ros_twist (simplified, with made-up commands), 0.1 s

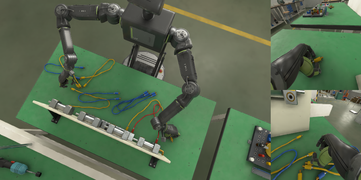R 540 -365 911, 29 33 -90, 74 -68 -1, 14, tips 17 27 106, 17 68 107, 6 43 74, -10 41 66, -21 39 59. L 589 437 847, 43 27 -86, 53 -85 0, 13, tips 17 -27 106, 17 -67 108, 6 -44 74, -10 -40 66, -21 -39 60. Base. Camera 653 189 2110, -22 -9 -97, -39 92 0

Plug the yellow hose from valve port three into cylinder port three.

right_twist: {linear: {x: 0.000, y: 0.000, z: 0.000}, angular: {x: 0.00, y: 0.00, z: 0.00}}
right_gripper: {position: 0.014}
right_thumb: {thumb_x: 0.000, thumb_y: 0.000, thumb_z: 0.000}
right_index: {index_x: 0.000, index_y: 0.000, index_z: 0.000}
right_middle: {middle_x: 0.000, middle_y: 0.000, middle_z: 0.000}
right_ring: {ring_x: 0.000, ring_y: 0.000, ring_z: 0.000}
right_little: {little_x: 0.000, little_y: 0.000, little_z: 0.000}
left_twist: {linear: {x: 0.003, y: -0.009, z: -0.009}, angular: {x: -0.01, y: 0.06, z: 0.32}}
left_gripper: {position: 0.006}
left_thumb: {thumb_x: 0.000, thumb_y: 0.000, thumb_z: 0.000}
left_index: {index_x: 0.001, index_y: 0.017, index_z: -0.005}
left_middle: {middle_x: 0.000, middle_y: 0.000, middle_z: 0.000}
left_ring: {ring_x: 0.000, ring_y: 0.000, ring_z: 0.000}
left_little: {little_x: 0.000, little_y: 0.000, little_z: 0.000}
cmd_vel: {linear: {x: 0.000, y: 0.000}, angular: {z: 0.00}}
